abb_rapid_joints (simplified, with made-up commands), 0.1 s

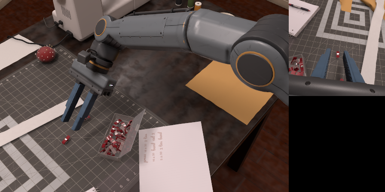R joints -47 66 52 48 72 70, 416 704 973, -53 46 -71, 67 74 -2, 35. Torso joints 718. Camera -87 519 1682, 64 -2 -77, -3 -100 0
MoveAbsJ [-46.8,66.3,51.9,47.9,71.7,69.6], v10, fine, tool0;
g_MoveTo 34.5;
Set_torso [718.4];

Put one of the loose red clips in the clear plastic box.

MoveAbsJ [-48.3,68.8,48.3,45.1,70.6,71.8], v200, fine, tool0;
